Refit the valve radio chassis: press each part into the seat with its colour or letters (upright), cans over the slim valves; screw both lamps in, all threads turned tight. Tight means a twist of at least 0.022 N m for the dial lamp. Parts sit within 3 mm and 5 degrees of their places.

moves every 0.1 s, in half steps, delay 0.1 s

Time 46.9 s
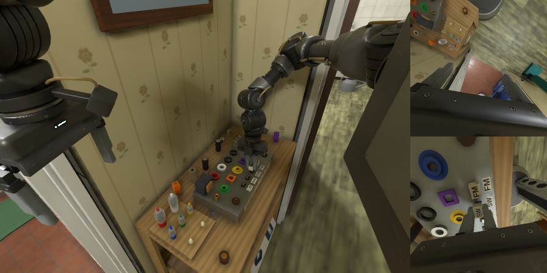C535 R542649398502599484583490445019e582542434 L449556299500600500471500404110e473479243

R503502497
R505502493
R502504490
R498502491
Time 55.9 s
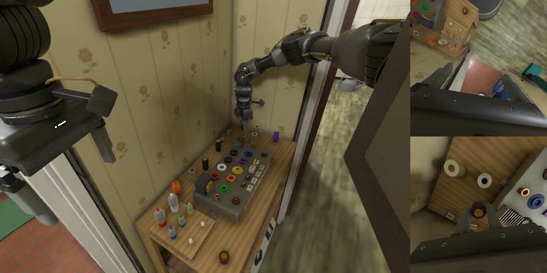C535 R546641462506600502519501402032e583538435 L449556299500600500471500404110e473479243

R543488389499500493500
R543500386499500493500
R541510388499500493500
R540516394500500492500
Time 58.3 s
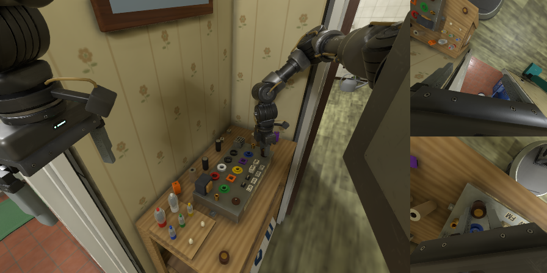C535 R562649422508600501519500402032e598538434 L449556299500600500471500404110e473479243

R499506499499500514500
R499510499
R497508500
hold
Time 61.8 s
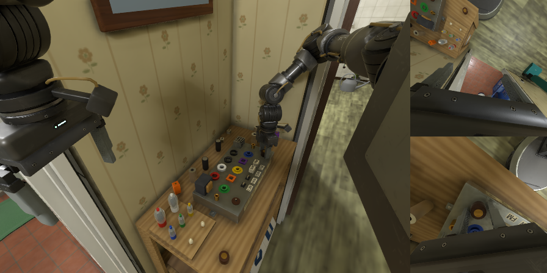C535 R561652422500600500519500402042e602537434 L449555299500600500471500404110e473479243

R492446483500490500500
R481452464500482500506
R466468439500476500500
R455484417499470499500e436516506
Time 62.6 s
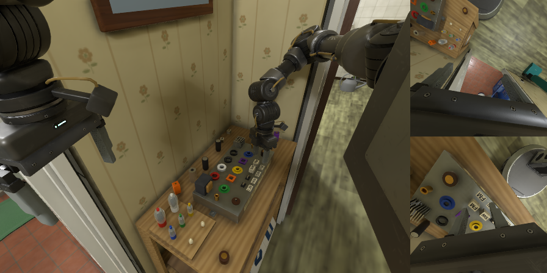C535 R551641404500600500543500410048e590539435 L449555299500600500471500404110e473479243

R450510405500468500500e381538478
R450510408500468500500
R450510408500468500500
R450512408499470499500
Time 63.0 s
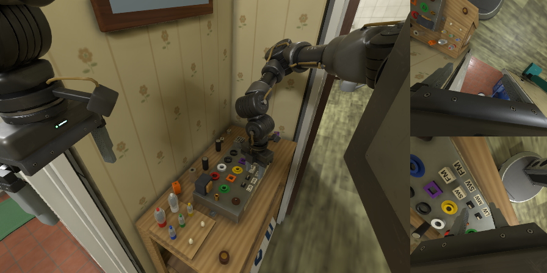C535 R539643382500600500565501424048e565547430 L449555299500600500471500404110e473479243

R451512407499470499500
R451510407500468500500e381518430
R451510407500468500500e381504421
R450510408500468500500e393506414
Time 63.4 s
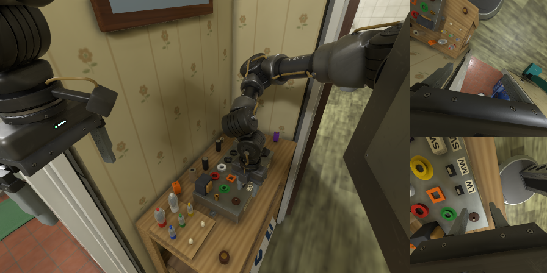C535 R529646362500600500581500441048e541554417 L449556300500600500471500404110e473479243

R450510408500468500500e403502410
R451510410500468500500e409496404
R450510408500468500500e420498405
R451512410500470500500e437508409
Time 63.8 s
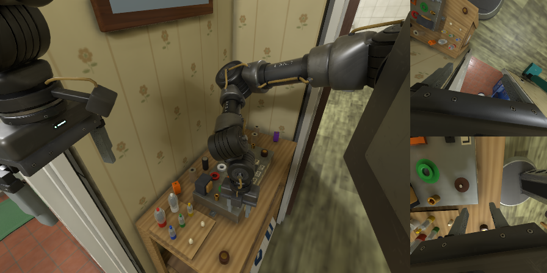C535 R518648343500600500592500461048e519554398 L449556299500600500471500404110e473479243

R454516413499470501500e451514412
R456520418499472501500
R465524434500476500500
R474526453500482500500
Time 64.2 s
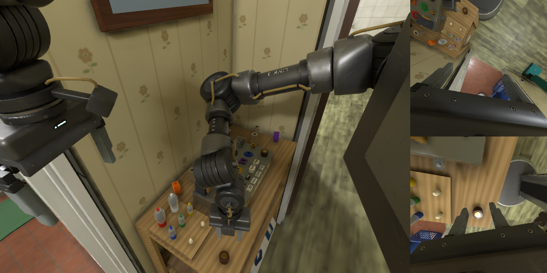C535 R508651325500600500598500482048e508557380 L449556299500600500471500404110e473479243

R485526471499486501500
R492520485499492501500
R497512497
R500504500
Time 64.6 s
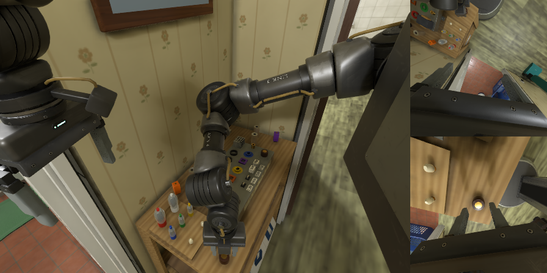C535 R504656317500600500600500493048e506560372 L449556299500600500471500404110e473479243

hold
hold
R500514500500498500500
R500530500
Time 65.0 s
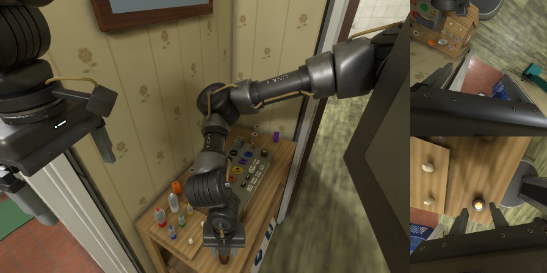C535 R504657317500600500600500493048e506560372 L449556299500600500471500404110e473479243

R501536499
R500530500
R500520500
R500512500
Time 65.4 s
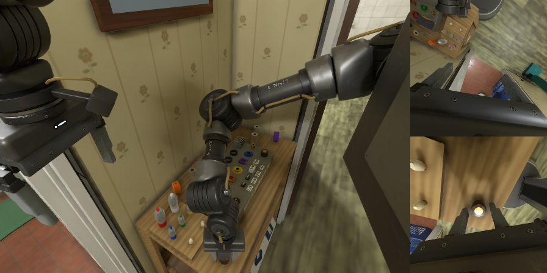C535 R504664317500600500600500494048e508565371 L449556299500600500471500404110e473479243

hold
hold
R500498500500500500460
R500500500500500500460
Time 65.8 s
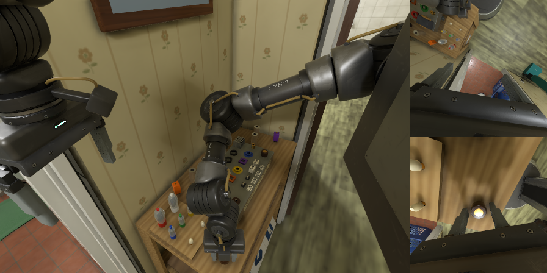C535 R504665317500600500600500494048e508566371 L449556299500600500471500404110e473479243

R500500500500500500460
R501500499500500500467
hold
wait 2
R503486506501502501500
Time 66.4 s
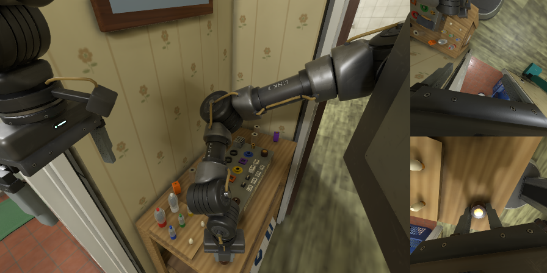C535 R504665317500600500600500494033e508566371 L449556299500600500471500404110e473479243

R506474516503504500500
R512464537504508499500e498470528
R521460562507512499500e503464543
R528458579509514498500e511462557
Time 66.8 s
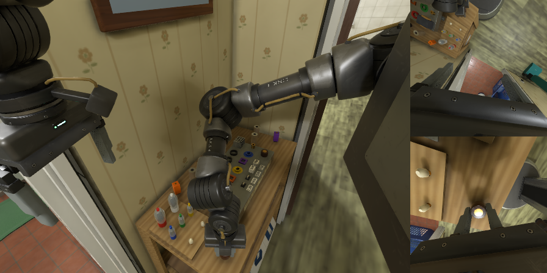C535 R506660321500600502600500491033e508563374 L449556299500600500471500404110e473479243

R532460590509516498500e518464565
R532462592509516498500
R533464591511516498500e518454559
R531466585510514496500e516446550
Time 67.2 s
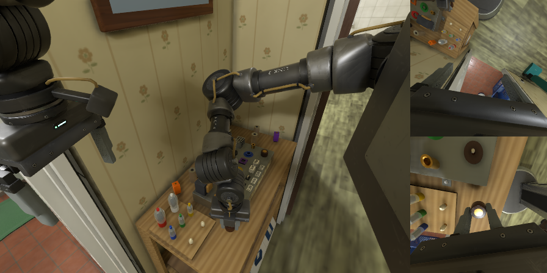C535 R512652339501600507598500480033e512555387 L449556299500600500471500404110e473479243

R528472579509514498500e520452549
R525480566507512496500
R520490552506508497500
R514502533504504499500
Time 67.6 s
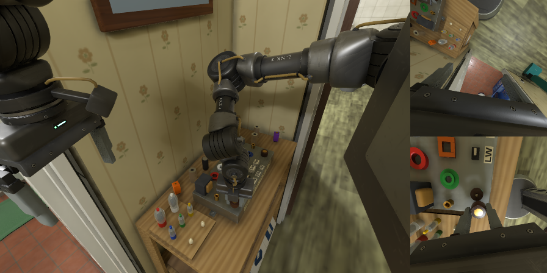C535 R517646354504599513596500471033e516546398 L449556299500600500471500404110e473479242

R506510516503502500500
R501508504
hold
hold
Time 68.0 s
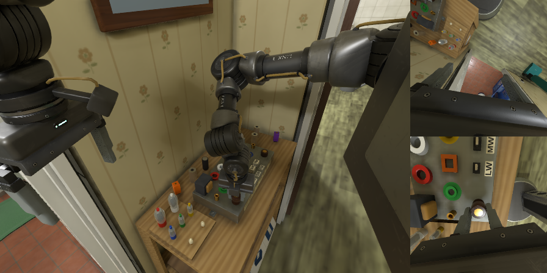C535 R519647360505599515595500468033e518546400 L449556300500600500471500404110e473479243

hold
R500508500
R500512500500502500500
R500510500
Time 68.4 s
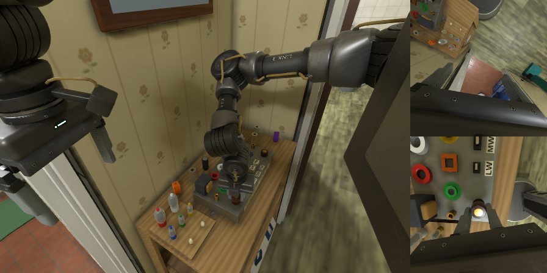C535 R519647360505599515595500468033e518546400 L449555299500600500471500404110e473479243

R499506499
R501504501
R501502504
R503502506
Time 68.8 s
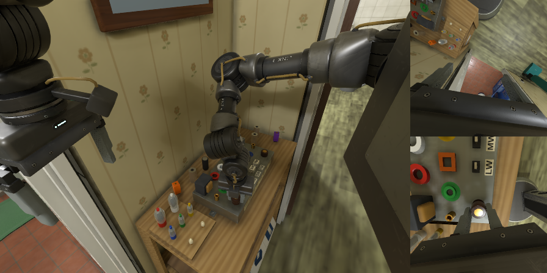C535 R519649360505599515595500467033e519548400 L449556299500600500471500404110e473479243

R501500504497500500500
R501500504491500502500
R503502503484500506500
R501504501480500507500
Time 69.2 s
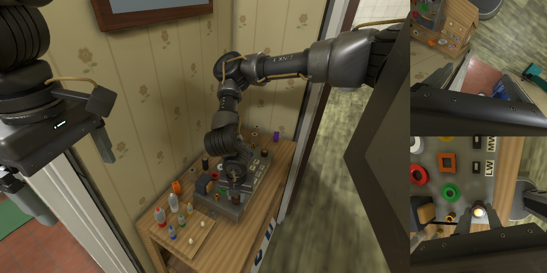C535 R519649360504599512595500468033e521548403 L449556299500600500471500404110e473479243

R501504499481500506500
R501508499490500504500
R501512499
hold
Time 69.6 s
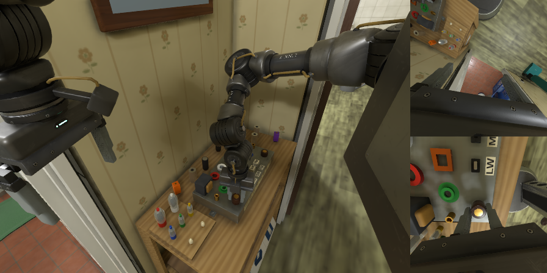C535 R520650360500600500595500467033e530548412 L449555300500600500471500404110e473479242

hold
R500504500
hold
hold
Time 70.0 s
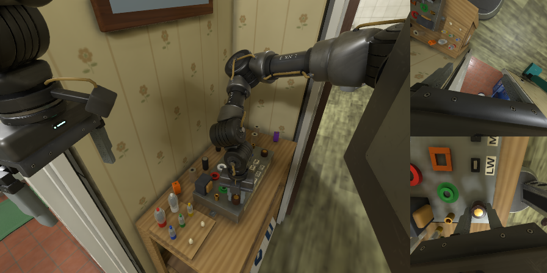C535 R520651360500600501595500467033e530549411 L449556299500600500471500404110e473479242

R500512500
R500520500
R500526500
R500532500
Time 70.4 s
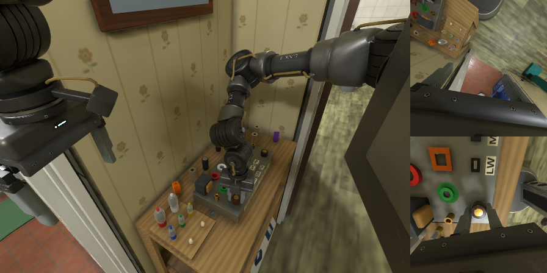C535 R520651360500600501595500467033e530549411 L449555299500600500471500404110e473479243

R500534500
hold
R501522501499500499500
hold
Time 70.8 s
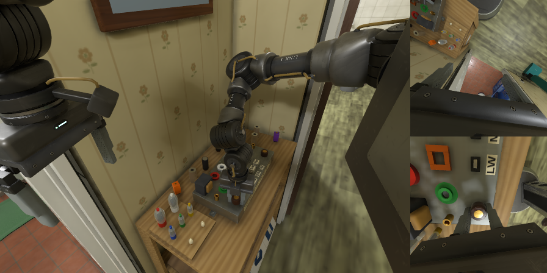C535 R519653360499600501595501468033e531551411 L449555299500600500471500404110e473479243

R501520501
R501518501
R501508501
R501498501e497494500
R501496501e497494500
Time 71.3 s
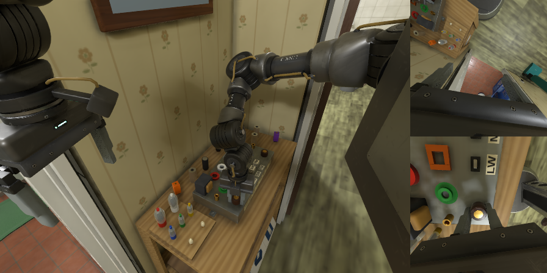C535 R519653360500600500595500468033e531551411 L449555299500600500471500404110e473479242

Re497494500
hold
hold
R500502500
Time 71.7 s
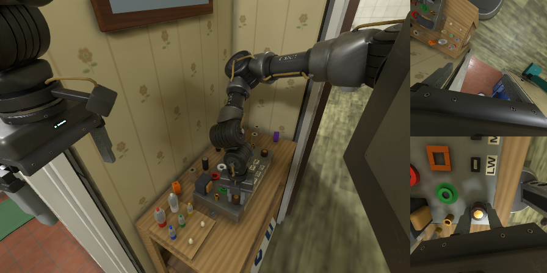C535 R519652360500600500595500468033e530550411 L449555299500600500471500404110e473479243

R500506500500500500510
R500506500500500500508
hold
hold
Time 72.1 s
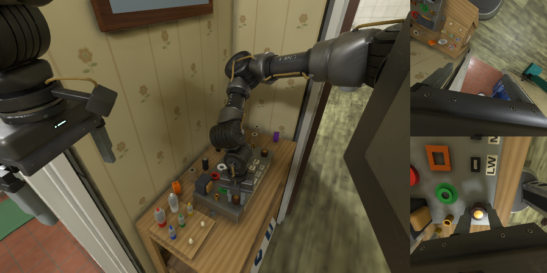C535 R519653360500600500595500468033e530550411 L449555299500600500471500404110e473479243

R500496500
R500484500
R500472500
R501466499
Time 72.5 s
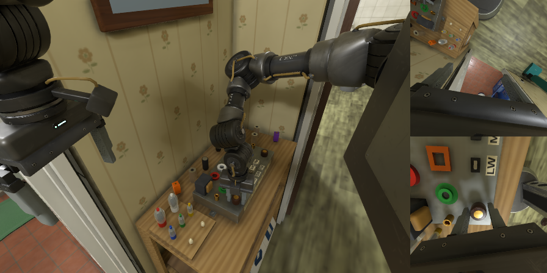C535 R520652360500600500595500468041e530549411 L449555299500600500471500404110e473479243

R501468499
R500480500
hold
hold
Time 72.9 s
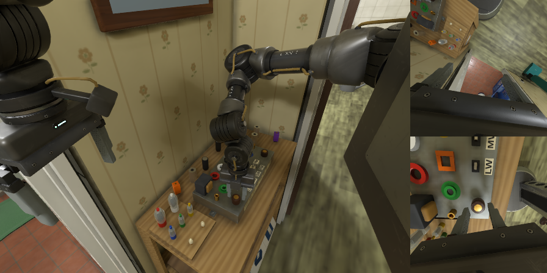C535 R520646360500600500595500468041e530545412 L449555299500600500471500404110e473479243

R500500500500500500460
hold
hold
hold
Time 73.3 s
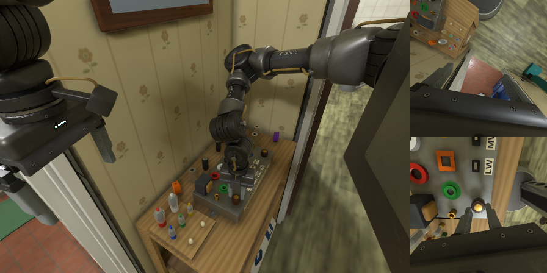C535 R520646360500600500595500468024e530545412 L449556299500600500471500404110e473479243

hold
hold
hold
R500504500
R500510500
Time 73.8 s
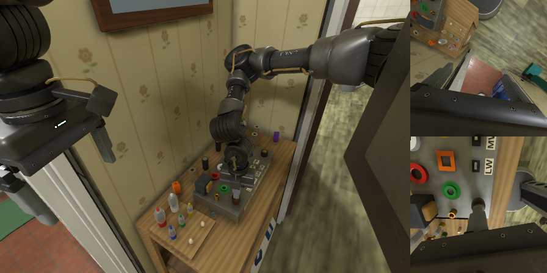C535 R520646360500600500595500468000e530545412 L449556299500600500471500404110e473479243

R500510500
R500508500
hold
hold
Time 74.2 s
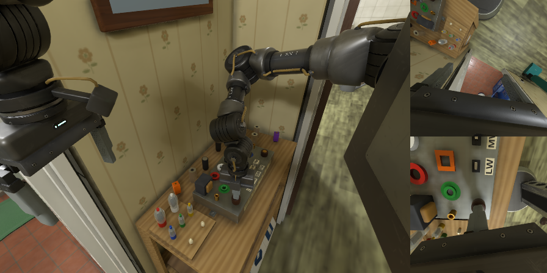C535 R520647360500600500595500468000e530546412 L449555299500600500471500404110e473479243

hold
R500514500
R500524500
R501534499
R501540499
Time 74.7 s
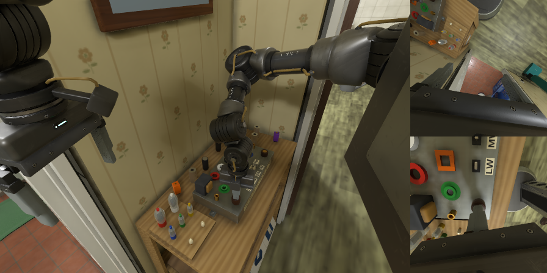C535 R519647360500600500595501468000e530546412 L449555299500600500471500404110e473479243

R500540500
R496504504500500500510
R496504504500500500505
hold
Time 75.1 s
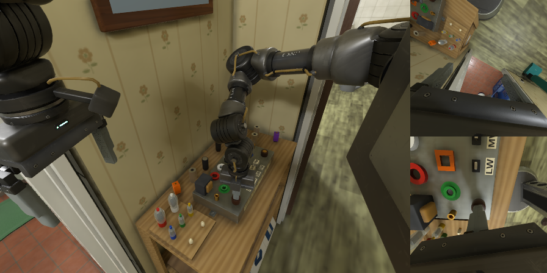C535 R519647360499600501595501468004e530547412 L450555299500600500471500404110e473479242

hold
hold
R494510503500500500500
R494514503499500499500
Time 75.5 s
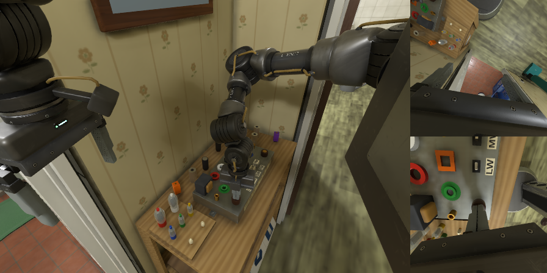C535 R520647360499600501595501468000e530547412 L449555299500600500471500404110e473479243

R496504501
R496492501499502501540
R496490501
hold
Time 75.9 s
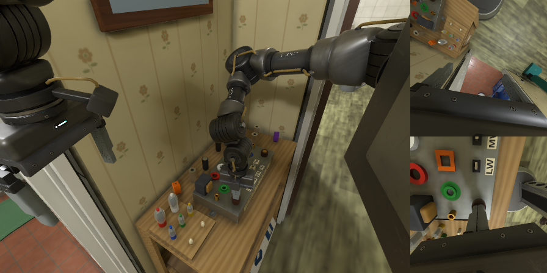C535 R519647361500600500595500467006e531546412 L449556299500600500471500404110e473479242

hold
hold
hold
hold
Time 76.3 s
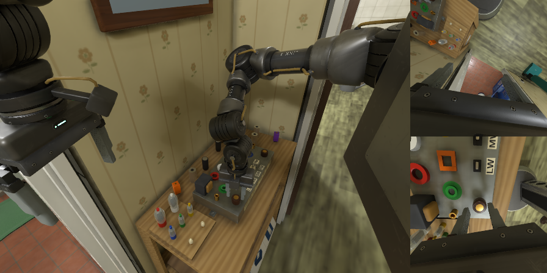C535 R519646361500600500594500467040e531546413 L449555299500600500471500404110e473479242

hold
R499502499
R499510499
R500520500
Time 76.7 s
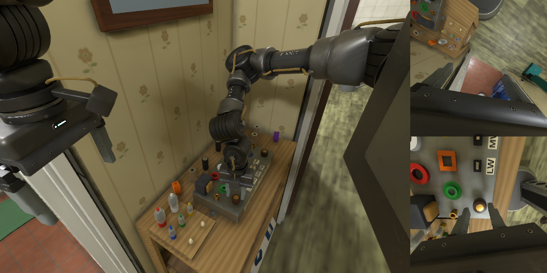C535 R519646361500600500594500467040e531546413 L449556300500600500471500404110e473479243

R500526500
R500526500
hold
hold
